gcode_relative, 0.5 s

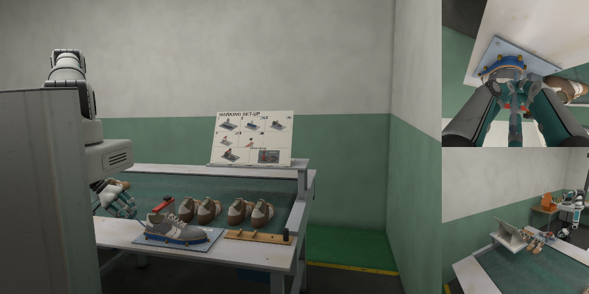R 460 127 102, 27 -62 -74, 86 -18 47, 3, tips 0 -9 147, 9 -2 147, 5 8 148, -6 8 147, -10 -3 147. Base. Camera -626 -634 578, 93 32 -17, 32 -95 -5

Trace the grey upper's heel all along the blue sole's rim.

G91 G1 X-15.3 Y-7.6 Z1.0 A0.3 B1.8 C12.4 S0.0
